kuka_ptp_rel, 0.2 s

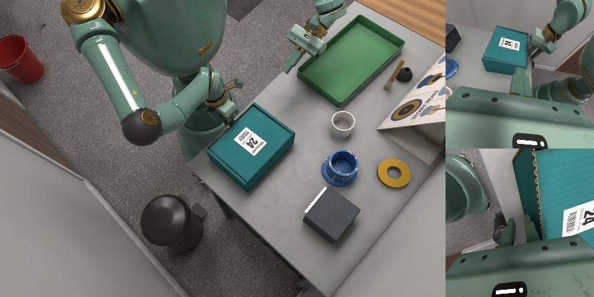R joints 79 24 -125 119 63 -82 50, 326 -104 51, 28 -1 -96, 96 -3 28, 20. L joints 30 43 -38 105 124 -76 -43, 399 102 200, -4 -87 -48, -100 5 -1, 0. Torso joints 451. Base. Camera 757 -411 1053, -35 20 -91, 72 68 -13

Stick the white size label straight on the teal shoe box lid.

R: PTP_REL {A1 0.63, A2 -0.03, A3 0.03, A4 3.08, A5 0.99, A6 -2.72, A7 2.87}
L: PTP_REL {A1 0.01, A2 -0.01, A3 0.00, A4 -0.05, A5 0.04, A6 -0.02, A7 -0.03}
